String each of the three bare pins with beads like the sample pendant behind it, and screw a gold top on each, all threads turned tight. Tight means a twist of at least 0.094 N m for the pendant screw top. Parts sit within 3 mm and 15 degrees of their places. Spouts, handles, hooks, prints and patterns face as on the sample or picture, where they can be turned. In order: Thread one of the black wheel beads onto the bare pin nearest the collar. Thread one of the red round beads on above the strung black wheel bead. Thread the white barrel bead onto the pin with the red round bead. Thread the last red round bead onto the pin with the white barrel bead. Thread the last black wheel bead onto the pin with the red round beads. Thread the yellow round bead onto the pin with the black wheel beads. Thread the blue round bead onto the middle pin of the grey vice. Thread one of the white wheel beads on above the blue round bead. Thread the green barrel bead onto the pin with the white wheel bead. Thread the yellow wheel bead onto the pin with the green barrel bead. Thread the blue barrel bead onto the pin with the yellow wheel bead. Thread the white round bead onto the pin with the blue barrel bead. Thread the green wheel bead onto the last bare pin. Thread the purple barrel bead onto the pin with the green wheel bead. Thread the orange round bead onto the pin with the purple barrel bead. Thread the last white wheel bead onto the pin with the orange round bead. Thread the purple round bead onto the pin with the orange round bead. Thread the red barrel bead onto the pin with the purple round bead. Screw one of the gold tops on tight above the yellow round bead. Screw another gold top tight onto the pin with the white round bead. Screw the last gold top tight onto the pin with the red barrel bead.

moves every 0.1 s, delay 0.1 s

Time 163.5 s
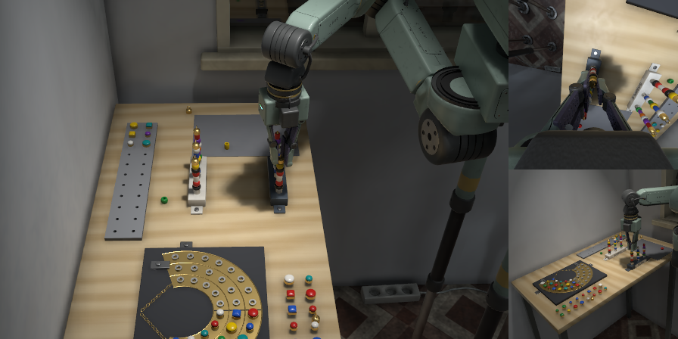C541 R514704499500600500401500485011e567650572

R500497500500534500500e505489496
R500497499500519500500
hold
hold
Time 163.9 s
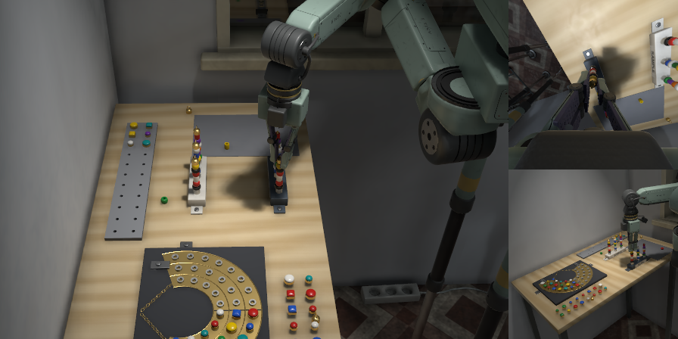C541 R514704499500600500406500535011e570645570

hold
R500497500499498500510
R500497499499494500500
R501499500500480500500e494513504
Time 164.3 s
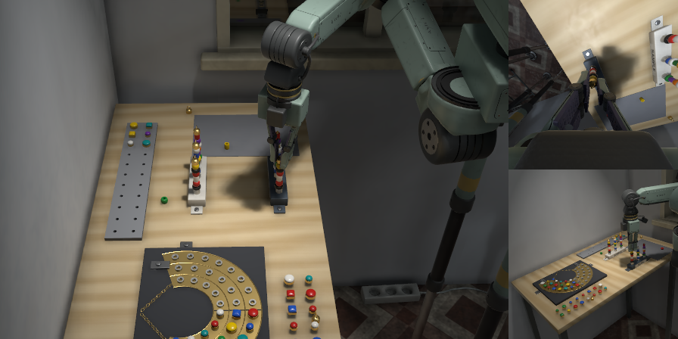C541 R514703499500600500406500535013e570644570

R500501500500465500500
R500501500500452500500
R500500500500446500500e484530506
R500500500500443500500
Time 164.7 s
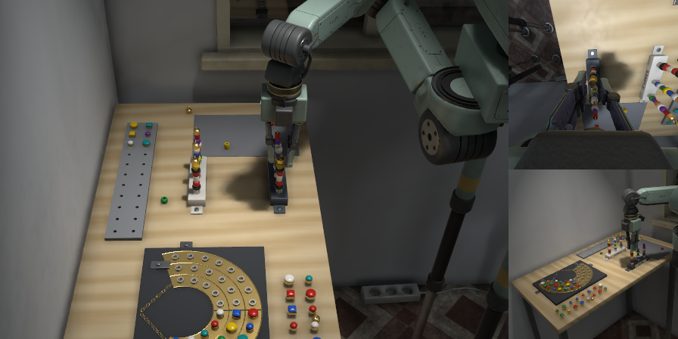C541 R514703499500600500400500492022e566652572

R500501500501443500500e491515502
R500501500501441500500e495506500
R501500500500442500500e500500500
R500501500500443500500e501499500
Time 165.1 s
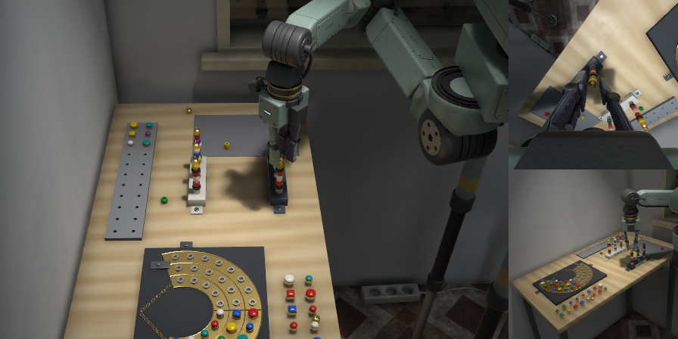C541 R514703499500600501438500422022e562659573

R500501500500442500500e500501500
R501500500500442500500e501499500
R500500500500442500500e500502501
R500500500500443500500e500500500
